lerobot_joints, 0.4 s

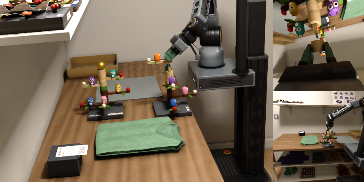R joints -70 15 108 -54 61 110, 339 369 1096, 71 -13 -69, 18 98 0, 34. Torso joints 524. Base. Camera 525 2159 1594, -1 -94 -34, -100 4 -8
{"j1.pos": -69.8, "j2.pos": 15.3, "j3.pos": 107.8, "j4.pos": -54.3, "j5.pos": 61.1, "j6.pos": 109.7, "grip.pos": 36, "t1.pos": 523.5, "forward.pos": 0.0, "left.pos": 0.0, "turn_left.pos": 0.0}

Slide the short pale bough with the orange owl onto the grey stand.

{"j1.pos": -70.0, "j2.pos": 15.7, "j3.pos": 108.1, "j4.pos": -54.6, "j5.pos": 60.9, "j6.pos": 110.5, "grip.pos": 27, "t1.pos": 523.5, "forward.pos": 0.0, "left.pos": 0.0, "turn_left.pos": 0.0}
